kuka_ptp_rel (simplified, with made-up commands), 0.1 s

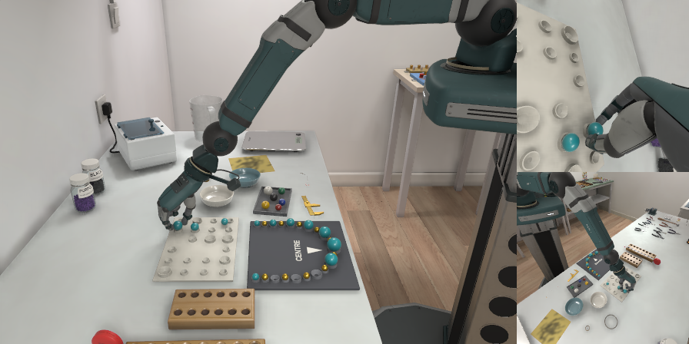R joints -30 77 68 -3 -30, 653 337 29, 20 -23 -95, 60 80 -6, 9, tips 15 30 125, 15 63 126, 7 44 72. Torso joints 769. Camera 172 1036 570, 33 -83 -44, -93 -36 -1

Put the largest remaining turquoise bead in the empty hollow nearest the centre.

PTP_REL {A1 -0.36, A2 -1.61, A3 2.55, A4 -0.93, A5 -0.13}
GRIP(0.0)
SET_middle({middle_x 0.0, middle_y 0.0, middle_z -1.2})
